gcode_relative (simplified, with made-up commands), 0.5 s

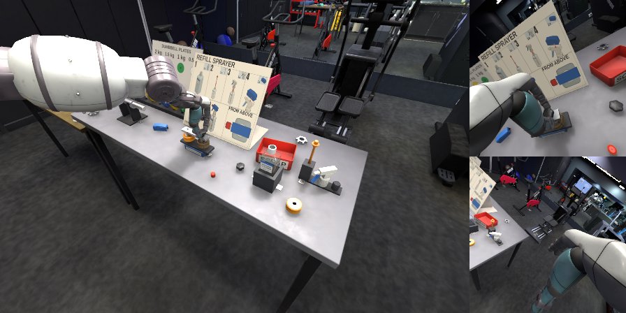R 480 -459 1271, 0 1 -100, 100 -1 0, 119, tips 21 -14 152, 30 130 154, 6 130 155. L 775 290 958, 0 -1 -100, -99 12 0, 9, tips 21 -38 153, 24 -79 155, 9 -55 80. Base. Head 15 42. Camera 225 21 1372, 72 19 -67, 26 -97 0

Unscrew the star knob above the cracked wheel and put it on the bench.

T2 G91 G1 X0.4 Y-0.3 Z0.2 A-0.5 B-0.1 C7.8 S0.0
